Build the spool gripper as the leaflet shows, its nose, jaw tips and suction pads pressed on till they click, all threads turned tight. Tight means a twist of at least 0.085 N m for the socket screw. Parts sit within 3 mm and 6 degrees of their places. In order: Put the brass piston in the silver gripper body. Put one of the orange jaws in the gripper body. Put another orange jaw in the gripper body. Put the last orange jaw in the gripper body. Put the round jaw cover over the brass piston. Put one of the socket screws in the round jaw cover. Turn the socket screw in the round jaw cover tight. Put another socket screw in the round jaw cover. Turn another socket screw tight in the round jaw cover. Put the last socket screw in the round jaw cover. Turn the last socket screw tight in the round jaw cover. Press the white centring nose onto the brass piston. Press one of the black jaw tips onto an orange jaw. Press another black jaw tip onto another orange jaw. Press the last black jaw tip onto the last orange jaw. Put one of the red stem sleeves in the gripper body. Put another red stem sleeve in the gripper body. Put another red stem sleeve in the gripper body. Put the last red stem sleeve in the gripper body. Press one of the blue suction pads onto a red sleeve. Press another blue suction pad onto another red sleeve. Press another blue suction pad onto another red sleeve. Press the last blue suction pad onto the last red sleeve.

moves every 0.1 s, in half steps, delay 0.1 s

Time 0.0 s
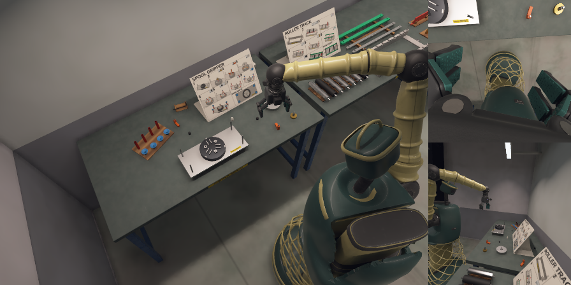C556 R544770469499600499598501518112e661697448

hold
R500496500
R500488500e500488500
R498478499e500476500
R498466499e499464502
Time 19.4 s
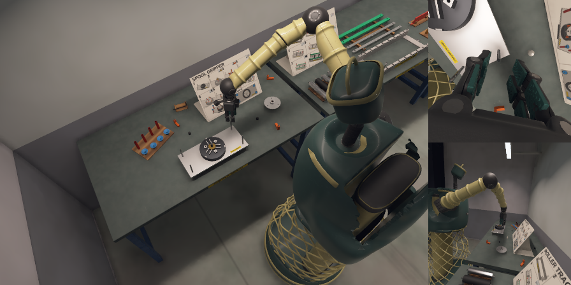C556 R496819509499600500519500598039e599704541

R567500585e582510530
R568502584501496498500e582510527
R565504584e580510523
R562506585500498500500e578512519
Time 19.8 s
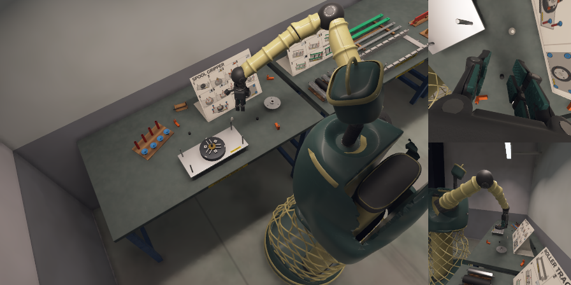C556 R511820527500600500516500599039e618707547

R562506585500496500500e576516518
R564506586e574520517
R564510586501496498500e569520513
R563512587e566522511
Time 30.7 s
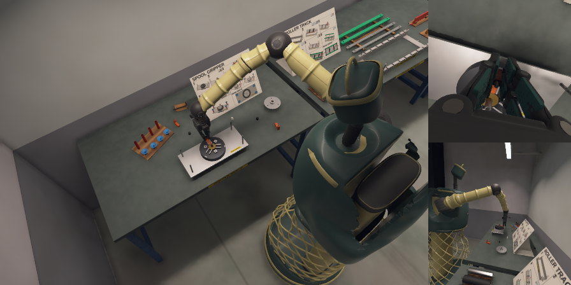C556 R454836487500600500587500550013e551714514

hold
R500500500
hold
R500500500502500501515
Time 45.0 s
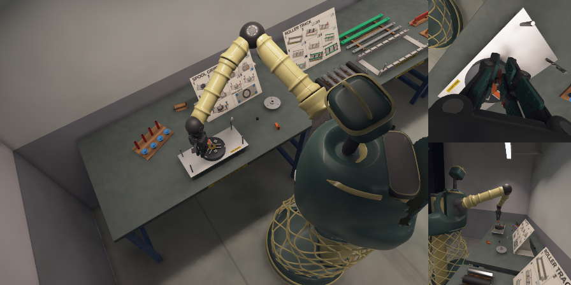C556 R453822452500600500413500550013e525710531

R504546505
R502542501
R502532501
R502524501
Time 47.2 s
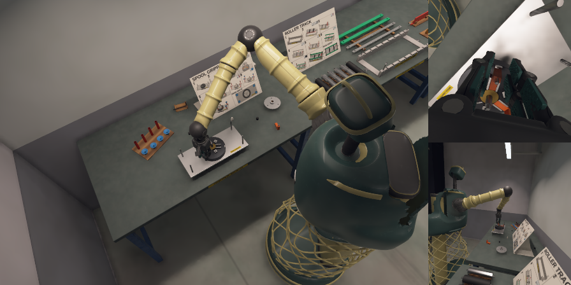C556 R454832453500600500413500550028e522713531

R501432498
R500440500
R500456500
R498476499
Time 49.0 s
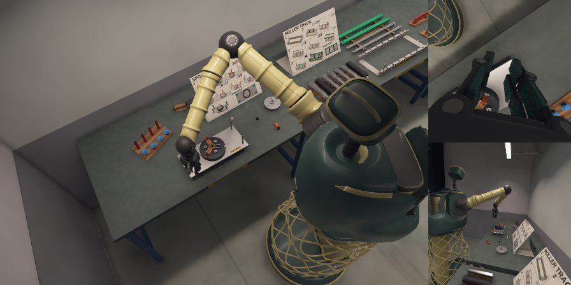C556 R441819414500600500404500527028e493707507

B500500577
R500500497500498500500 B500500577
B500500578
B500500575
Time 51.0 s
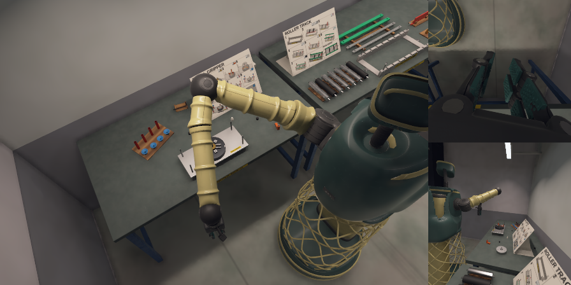C556 R474818347500600500403500478028e471707452

B435500500
B440500499
B447500499
B455500500
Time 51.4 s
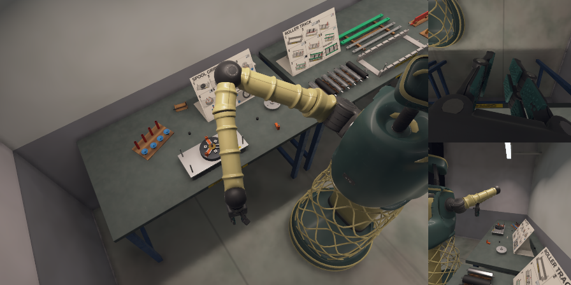C556 R499818362500600499402500478028e499707470

B466500500
B478500500
B490500499
B498500495
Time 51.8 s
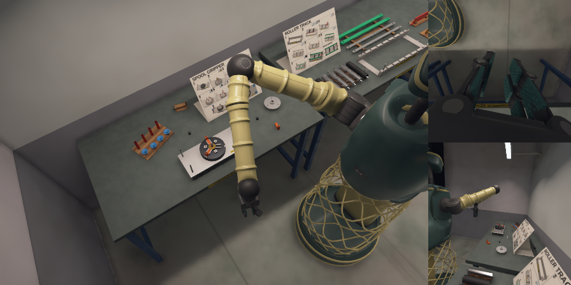C556 R508818368500600499402500478028e508707475

B500500488
B501500479
R502496504 B501500469
R500498503 B501500460
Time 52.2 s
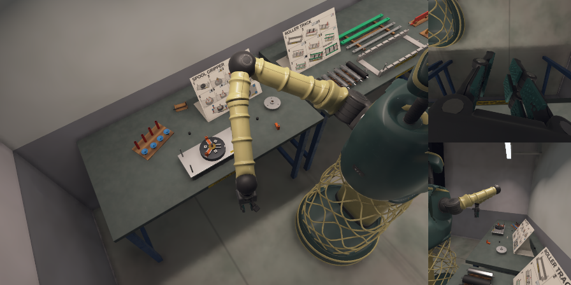C556 R505818375500600500402500482028e510707481

B501500453
R500500503 B500500446
B500500439
B500500432
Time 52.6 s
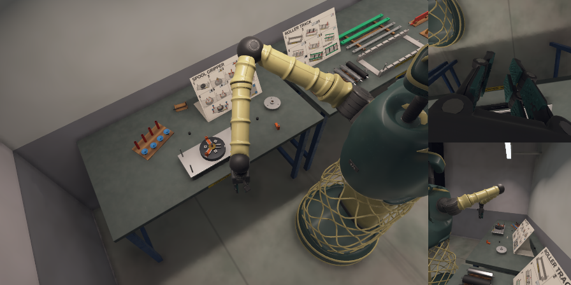C556 R500819405500600500400500500028e524707510

B500500427
R500500500 B500500423
Re500506503 B500500421
B500500419
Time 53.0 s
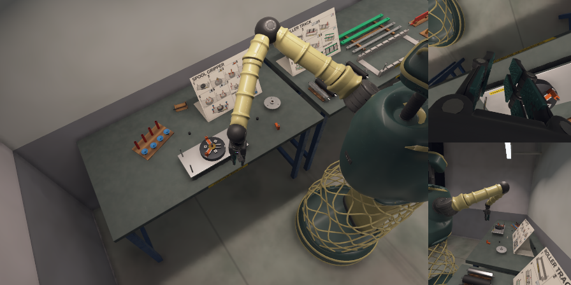C556 R501819444500600500403500522028e548708540

B500500418
B500500418
B500500421
B500500424
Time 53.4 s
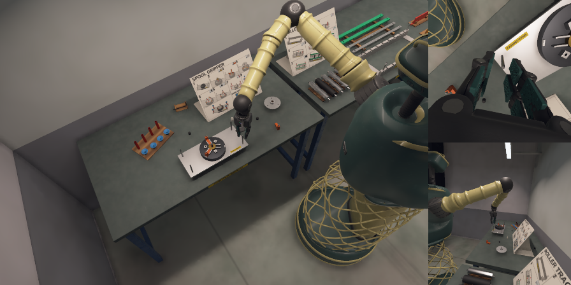C556 R512818484500600499411500545028e581708566

B500500427
B500500432
B500500437
B500500443
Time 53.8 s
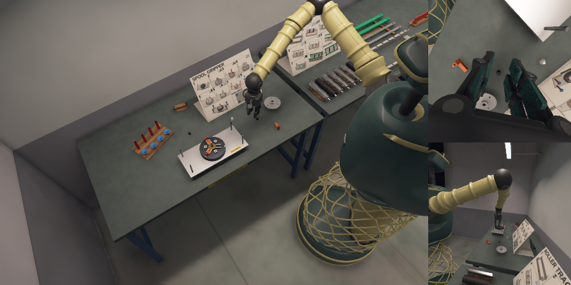C556 R528818515500600499422500563028e614708581

B500500451
R498500496 B500500460
B500500468
B500500477
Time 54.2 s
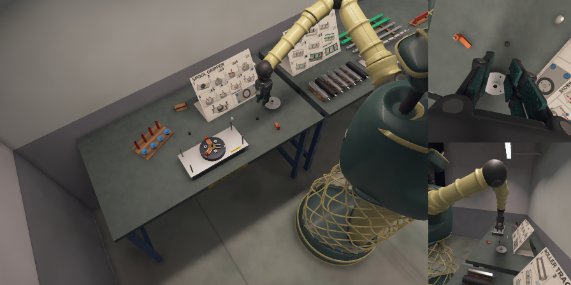C556 R541819532500600499431500572028e634708587

B500500487
R497500498
hold
hold
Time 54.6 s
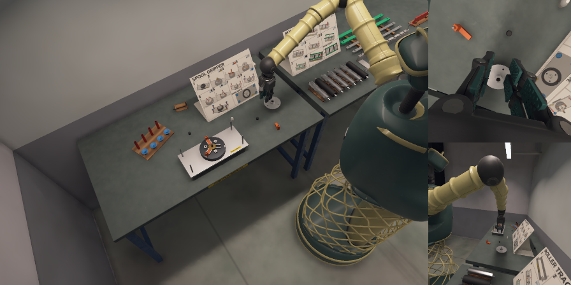C556 R544819535500600499433500574028e638708587

R501498498
hold
hold
hold
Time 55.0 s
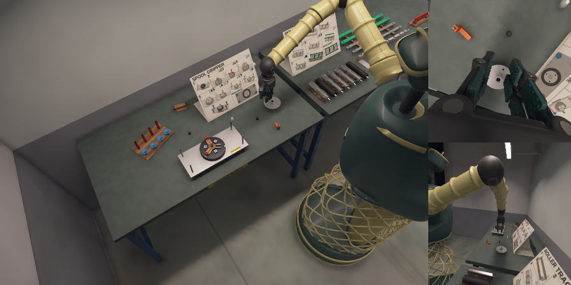C556 R544818535500600500433500574028e638708587

R508510486500492500512
R517522470500482500500
R524532456500464500500
R529536447500446500500e480518500
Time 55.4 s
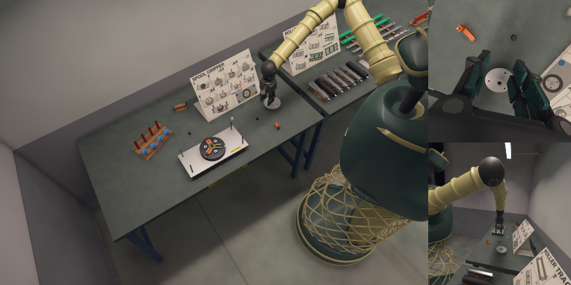C556 R547823529500600499422500563040e636709587

R529540442500436500500e477522501
R532542442500434500500e472522497
R532542442500436500500e471520496
R532542442500436500500e466520493
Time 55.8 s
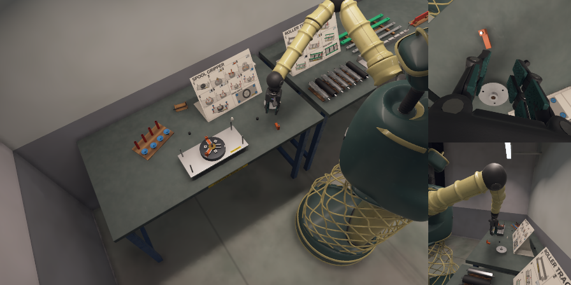C556 R554832516500600500402500520040e630713587

R531542443500436500500e464520491
R529540447500442500500e464520489
R527534453500460500500e467516488
R520524465500482500500e474512491
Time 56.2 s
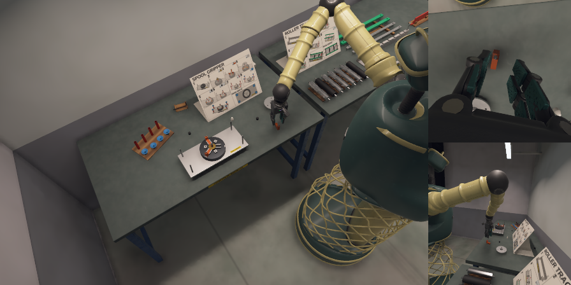C556 R559839506499600500402500481040e624716585

R512512479498494499500
hold
R500500500500500500500
hold
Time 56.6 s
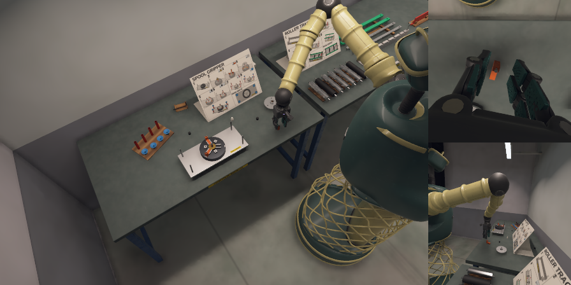C556 R561842503500600500403500476040e620718584

R498502499
R501514498
R503528500
R504538501
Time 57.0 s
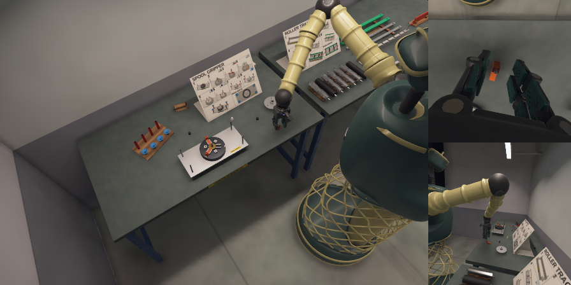C556 R561844503500600500403500476040e619718583

R503540500500502500500e486528502
R500536500
R500530500
R500518500
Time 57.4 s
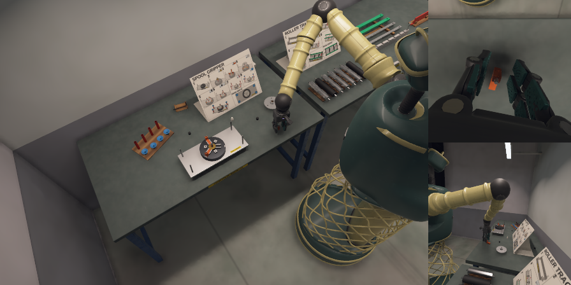C556 R562852503500600500403500477040e616723583

hold
hold
R501498498500500500460
hold
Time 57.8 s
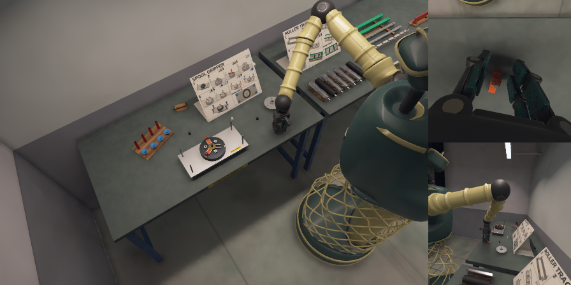C556 R562854503500600500403500477038e615725583

hold
hold
hold
hold
R500490500
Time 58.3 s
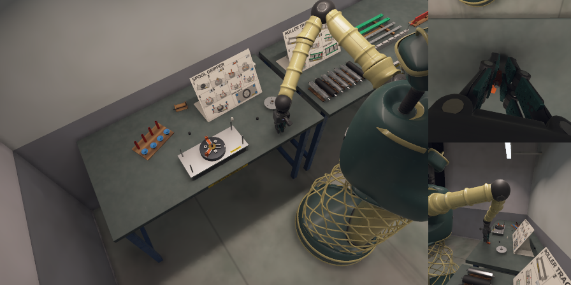C556 R562854503500600500403500477013e615725583

R496478502500498500500
R477464508500488500500e512482501
R451452514500478500500e506478495
R429446506500466500500e491478486
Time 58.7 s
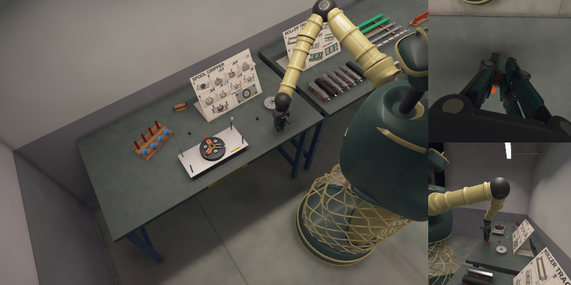C556 R559848504500600500404500471013e617721583

R414446492500458500500e473482476
R408448480501454498500e459488468
R410452471500454500500e454492464
R410454467500454500500e451496465
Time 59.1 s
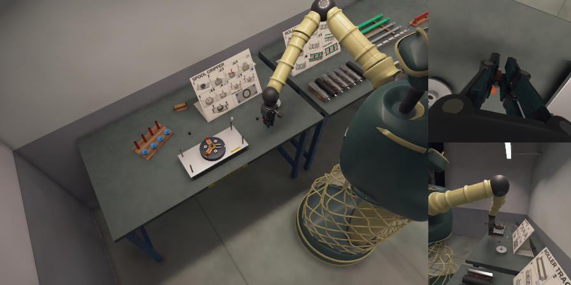C556 R540836502501600500418501443013e609718577

R410456467502454501500e450500464
R409460461500452503500e448504460
R410462457499452502500e447508457
R410464454500454500500e444508452
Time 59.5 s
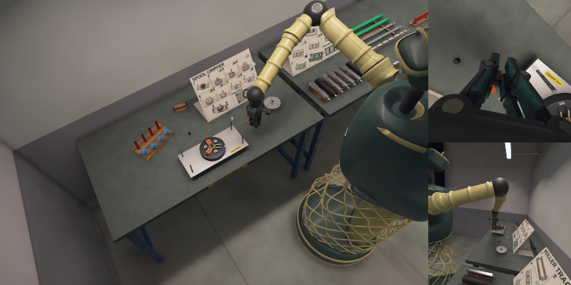C556 R520827495500600500443500418013e597719568

R411466453500454500500e442514451
R413470449499454502500e442516448
R417476445500454503500e442518443
R421484438500454503500e443520439
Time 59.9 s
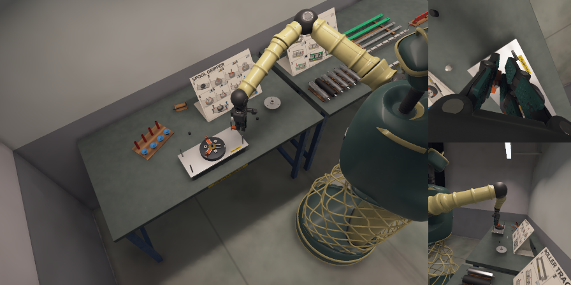C556 R501820484501600500475500403013e584722556

R434496435502460501500e446526441
R458506445499474502500e458518452
R483516458499488502500e475510470
R498512479500496503500e489508487
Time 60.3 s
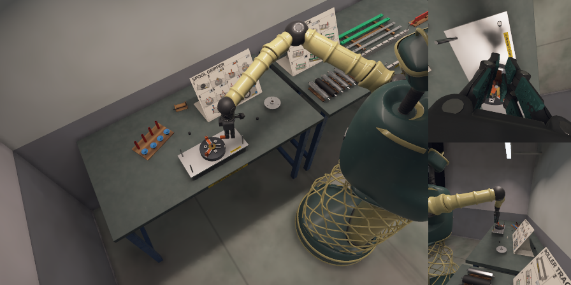C556 R489820472501600500499500400013e575726545

Re498504499
hold
hold
R484504501
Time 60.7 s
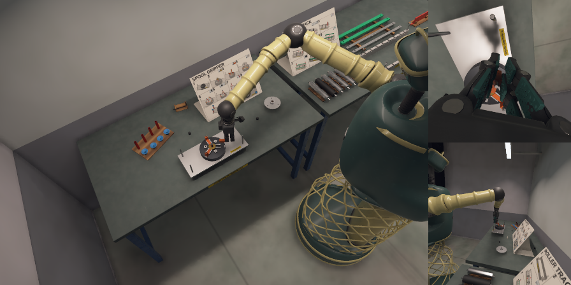C556 R489821470500600500501500400013e575727545

R469510502
R469526502
R477540501
R489546502e488532496
